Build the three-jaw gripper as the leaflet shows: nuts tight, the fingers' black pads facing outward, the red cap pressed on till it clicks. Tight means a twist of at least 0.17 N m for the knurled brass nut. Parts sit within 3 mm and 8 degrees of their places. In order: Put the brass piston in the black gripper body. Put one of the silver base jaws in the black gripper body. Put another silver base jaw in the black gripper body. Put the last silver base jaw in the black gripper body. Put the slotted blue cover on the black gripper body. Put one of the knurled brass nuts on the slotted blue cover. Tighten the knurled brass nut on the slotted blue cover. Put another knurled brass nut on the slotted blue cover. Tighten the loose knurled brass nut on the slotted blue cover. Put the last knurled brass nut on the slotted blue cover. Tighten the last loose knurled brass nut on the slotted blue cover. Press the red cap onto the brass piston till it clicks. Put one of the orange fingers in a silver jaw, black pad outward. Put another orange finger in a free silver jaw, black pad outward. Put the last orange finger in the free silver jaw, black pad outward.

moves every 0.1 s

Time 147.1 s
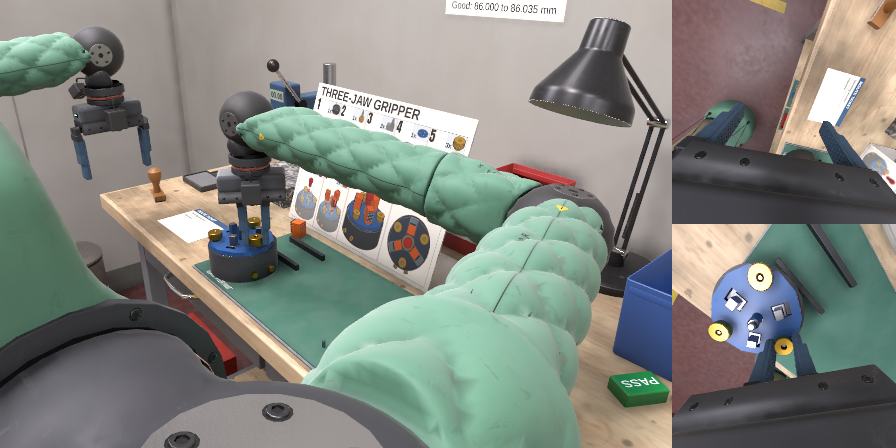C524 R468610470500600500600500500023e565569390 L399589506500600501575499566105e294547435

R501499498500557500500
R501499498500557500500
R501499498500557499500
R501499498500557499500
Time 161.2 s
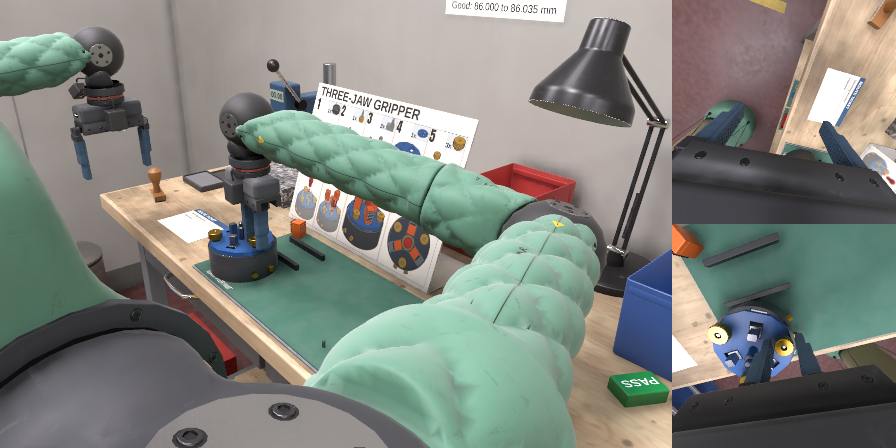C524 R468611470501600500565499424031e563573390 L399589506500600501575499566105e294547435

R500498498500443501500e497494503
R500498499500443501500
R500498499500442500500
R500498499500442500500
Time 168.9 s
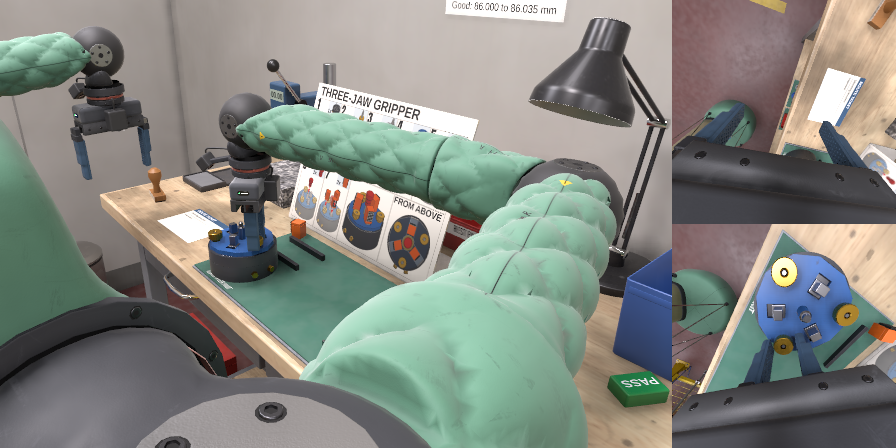C524 R468611471501600500501500600031e566562390 L399589506500600501575499566105e294547435

R500499498500443500500
R500498498500443500500
R500499498499443500500
R500498499500445500500
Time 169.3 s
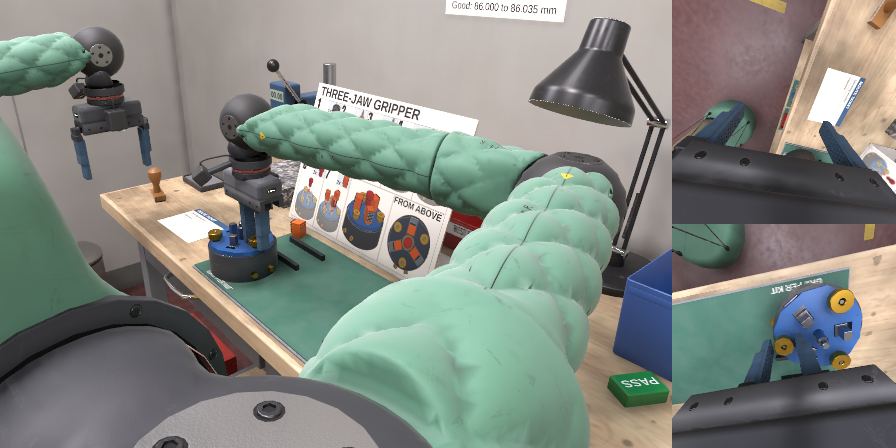C524 R468611470500600500428500569031e566559390 L399589506500600501575499566105e294547435

R500498499500444500500
R500498498500443500500
R500498498500444500500e495502503
R500498498500443500500
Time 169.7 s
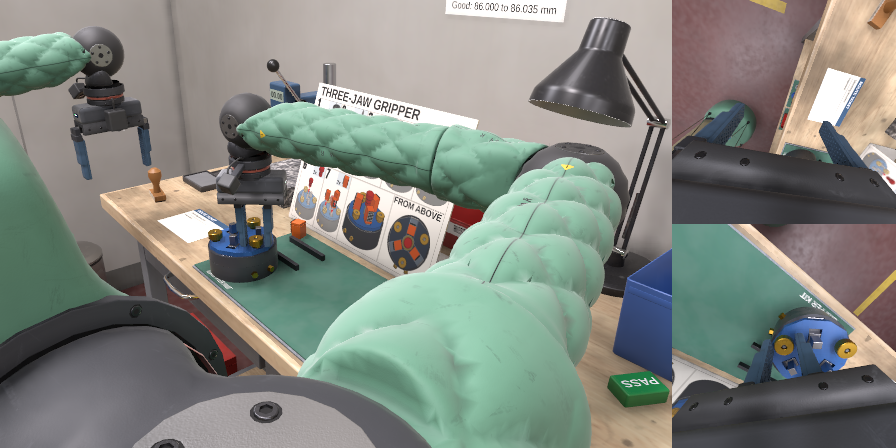C524 R468611470500600500400500495031e566557390 L399589506500600501575499566105e294547435

R500499498500444500500
R500498499500452500469
R500498499500472500500
hold
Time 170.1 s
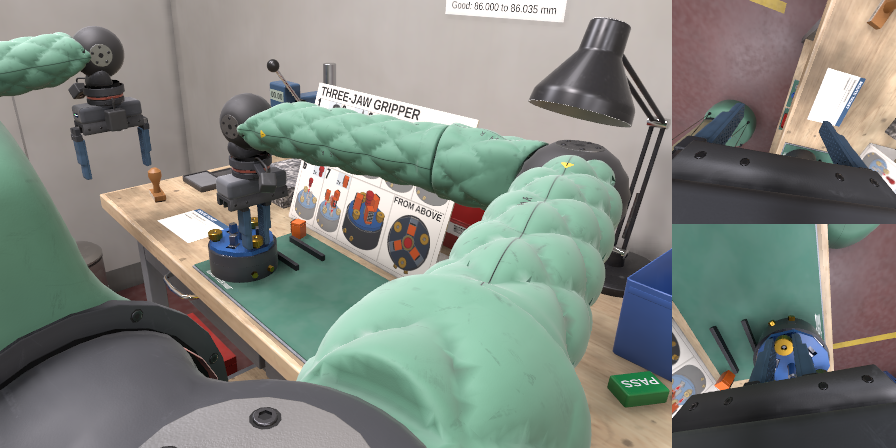C524 R468611470500600500423500437023e566556390 L399589506500600501575499566105e294547435

R501498499500499500500
hold
hold
R501498499500523500500
R501498499500545500500
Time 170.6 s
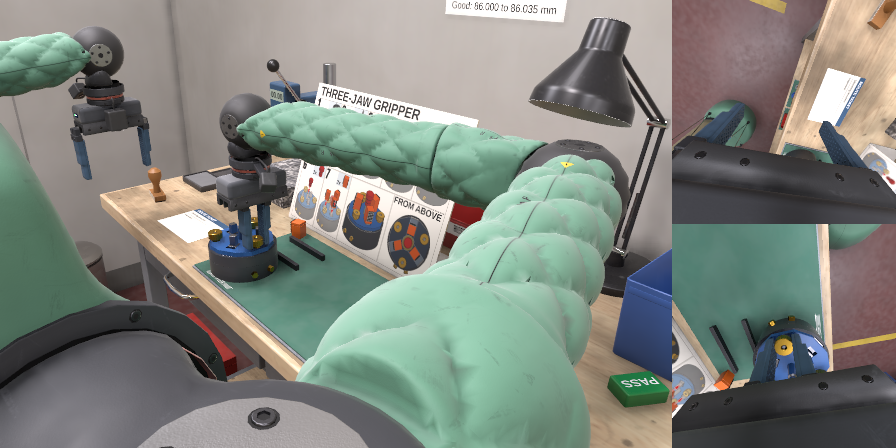C524 R468611470500600500417500444022e566556390 L399589506500600501575499566105e294547435

R501498499500556500500
R501498499500558500500e494509503
R501498499500557500500
R501498499500557500500
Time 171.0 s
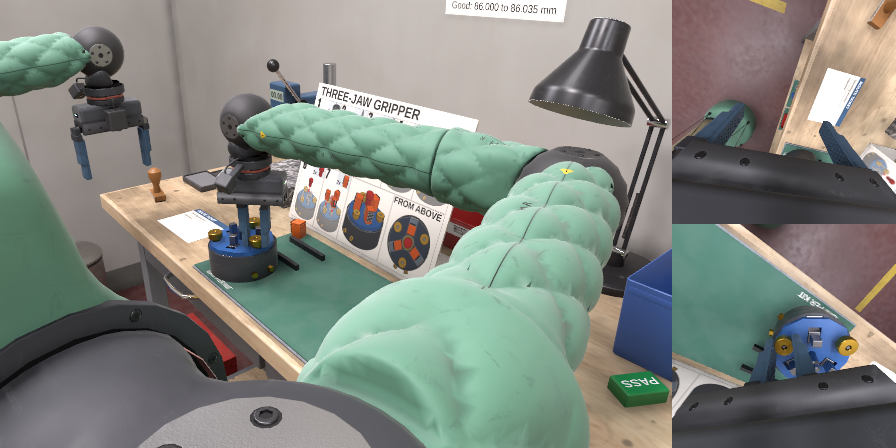C524 R468611470500600500402500521022e566558390 L399589506500600501575499566105e294547435

R501498499500557500500
R501498499500558500500
R501498499500557499500
R501498499500557499500e493510503
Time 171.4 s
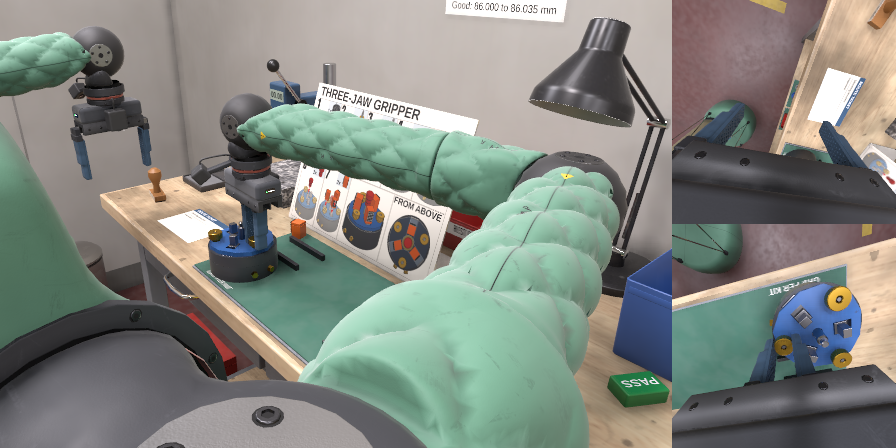C524 R468611470500600500447500585022e566560390 L399589506500600501575499566105e294547435

R501498499500558500500
R501498499500557500500
R501498499500556500500
R501498499500557500500
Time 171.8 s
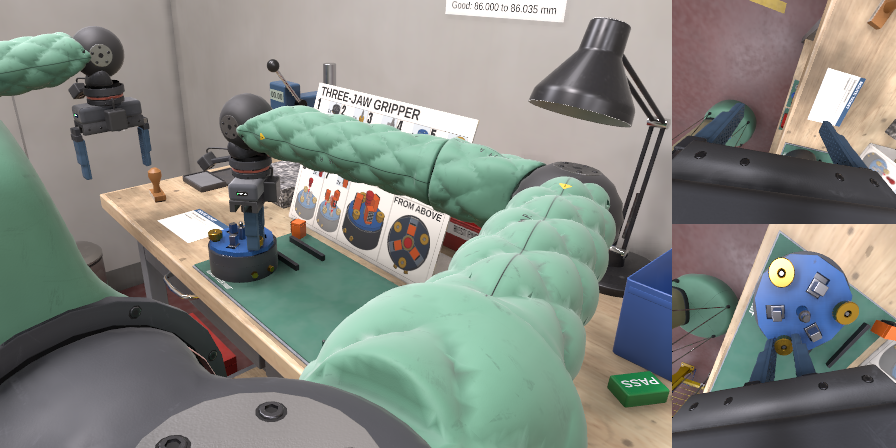C524 R468611470500600500525500597022e566563390 L399589506500600501575499566105e294547435

R501498499500557500500
R501498499500557500500e494512502
R501498499500557499500
R501498499500548499500
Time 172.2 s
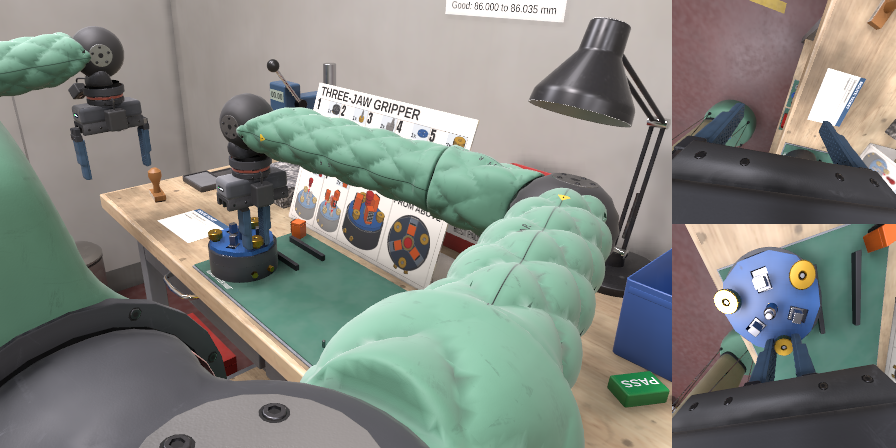C524 R468611470500600500587500549022e565566390 L399589506500600501575499566105e294547435

R501498499500526500500
R501498499501509500500
hold
hold
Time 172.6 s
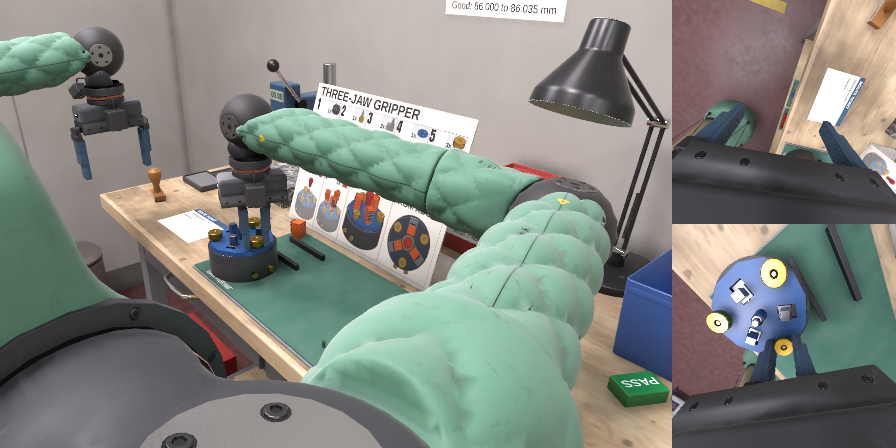C524 R468611470500600500596500528022e565567390 L399589506500600501575499566105e294547435

hold
R501498499500508500500
R501498499500516500500
R501498499500521500500
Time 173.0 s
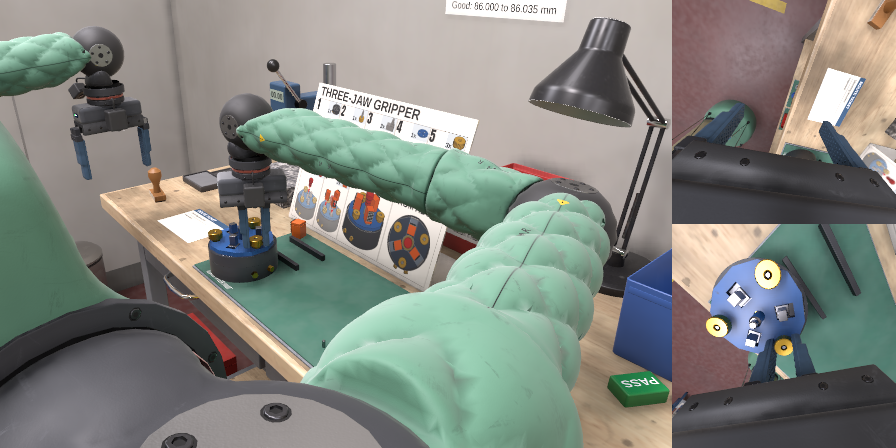C524 R468611470500600500598500521022e565567390 L399589506500600501575499566105e294547435

R501498499500522500500
R501498499500521500500
R501498499500521500500
R501498499500521499500
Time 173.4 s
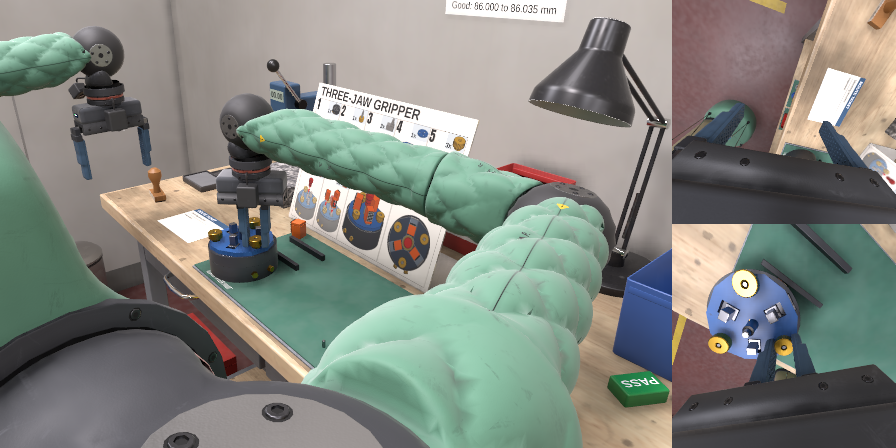C524 R468611470500600500600500491022e565569390 L399589506500600501575499566105e294547435

R501498499500521499500e492509503
R501498499500521499500
R501498499500521500500
R501498499500521500500
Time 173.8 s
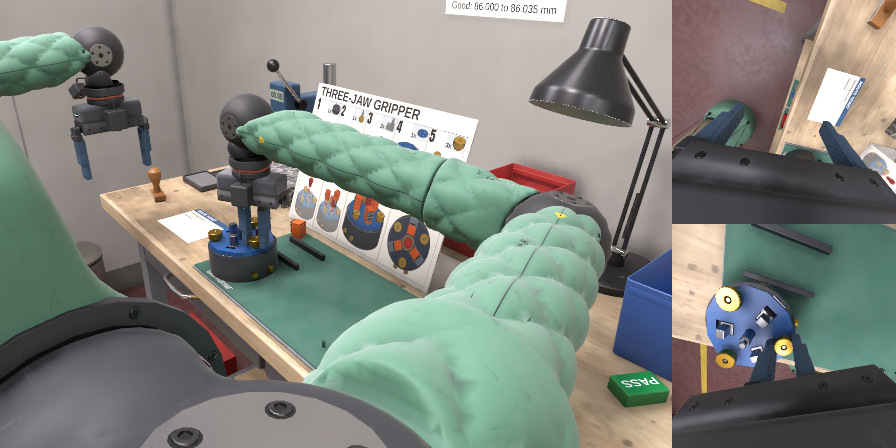C524 R468611470500600500591500459022e564571389 L399589506500600501575499566105e294547435

R501498499500521499500
R501498499500521499500
R501498499500521500500
R501498499500522500500
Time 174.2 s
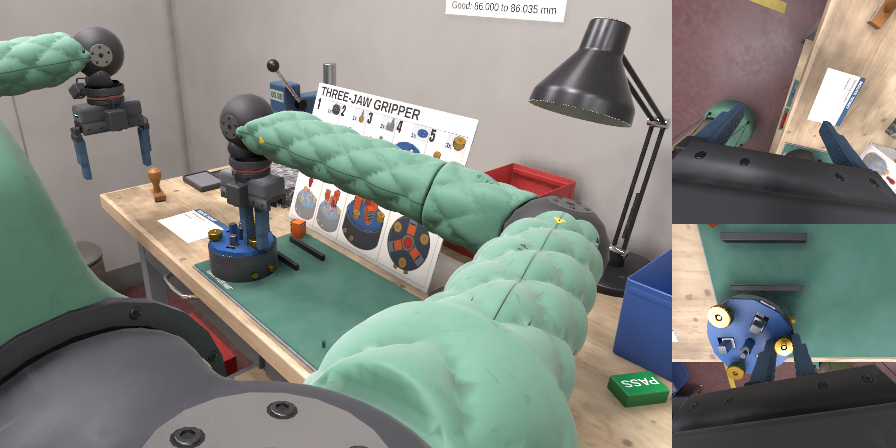C524 R468611470500600500576500435022e564573389 L399589506500600501575499566105e294547435

R501498499500521499500
R501498499500515499500
R501498499500511500500
R501498499500509500500
